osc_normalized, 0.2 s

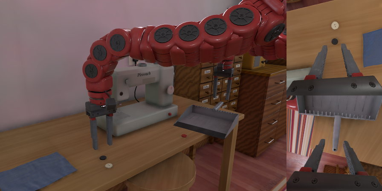R 542 -169 91, 0 0 -100, 95 30 0, 49. L 509 470 53, 0 0 -100, 0 100 0, 37. Camera -76 739 391, 78 -56 -28, -58 -81 1

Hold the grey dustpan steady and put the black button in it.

[0.012, -0.006, -0.049, 0.000, 0.000, 0.000, -0.22, -0.004, 0.000, -0.013, 0.000, 0.000, 0.000, 0.07]
